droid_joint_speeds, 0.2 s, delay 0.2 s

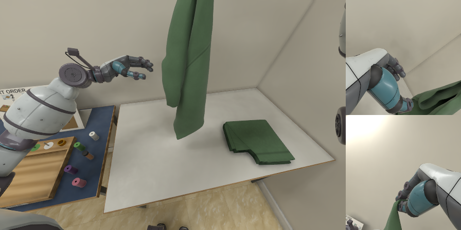R joints 93 40 -24 120 -96 60 -136, 597 -30 724, 10 81 -57, 69 36 63, 0, tips 20 45 154, 35 61 154, 5 61 153. L joints 42 55 -11 120 108 -40 46, 631 171 417, -12 -98 -14, -99 12 0, 61, tips 21 -17 153, 30 -98 154, 6 -99 155. Torso joints 481. Base. Camera 192 8 661, 65 7 -76, 11 -99 0

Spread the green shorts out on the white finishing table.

[0.00, 0.00, 0.00, 0.00, 0.00, 0.00, 0.00, 1.00, 0.000, 0.000, 0.000, 0.000, 0.000, 0.000, 0.000, 0.000, 0.000, 0.06, 0.00, -0.11, 0.07, -0.17, 0.10, 0.18, 0.41, 0.000, 0.010, 0.000, 0.000, -0.007, 0.000, 0.000, -0.010, 0.000, 0.000, 0.000, 0.000, 0.00]
